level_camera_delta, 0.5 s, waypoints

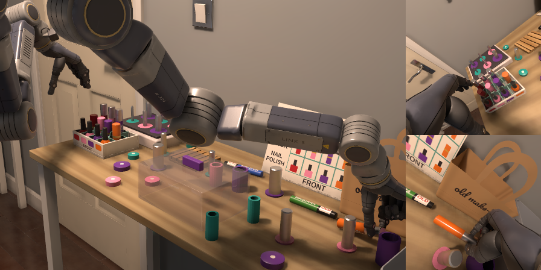R 357 495 864, 0 100 -6, 80 4 60, 9, tips 15 30 125, 15 65 126, 6 43 73, -10 40 65, -22 39 59. L -379 346 1381, 0 100 0, -70 0 -71, 96, tips 15 12 123, 21 -106 124, 4 -106 125, -13 -107 122, -28 -104 102. Base. Camera 539, 1 33 94, 100 -2 0

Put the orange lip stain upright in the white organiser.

R496427506520500509497t500501500i500499500m500500500r500500500l501500499 L500500500 B500500500
